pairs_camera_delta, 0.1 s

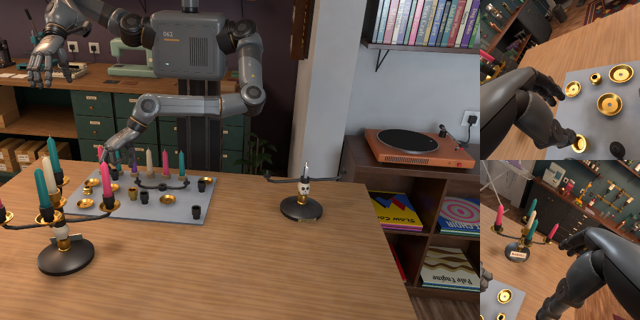R -544 -236 1121, 8 95 29, -18 30 -94, 96, tips 17 -13 122, 29 106 123, 6 107 125, -18 107 121. L -387 19 1214, -4 90 44, 84 -21 49, 52, tips 17 -13 124, 27 -81 125, 6 -81 124, -13 -40 66. Camera 1557, 3 -90 -44

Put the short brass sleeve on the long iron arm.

R: position x=+0 y=+0 z=+0 | L: position x=-54 y=+11 z=+9 rotation rx=+0.2 ry=+3.3 rz=+2.3 grip=-1 thumb thumb_x=+0 thumb_y=+0 thumb_z=+0 index index_x=+0 index_y=+0 index_z=+0 ring ring_x=+0 ring_y=+0 ring_z=-1
